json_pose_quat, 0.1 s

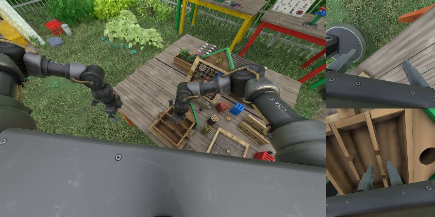R 413 -52 83, 1 0 -100, 83 -55 0, 32. L 391 325 160, 0 -1 -100, 100 7 0, 110. Base. Camera 115 8 777, 48 6 -88, 12 -99 0
{"right": {"position": [0.413, -0.052, 0.083], "rotation": [0.001, 0.881, 0.474, 0.002], "gripper": 0.032}, "left": {"position": [0.391, 0.325, 0.160], "rotation": [0.002, 0.683, 0.730, -0.002], "gripper": 0.110}, "base": [0.000, 0.000, 0.000]}

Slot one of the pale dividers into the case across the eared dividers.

{"right": {"position": [0.414, -0.065, 0.128], "rotation": [0.001, 0.883, 0.470, 0.002]}, "left": {"position": [0.390, 0.325, 0.160]}}
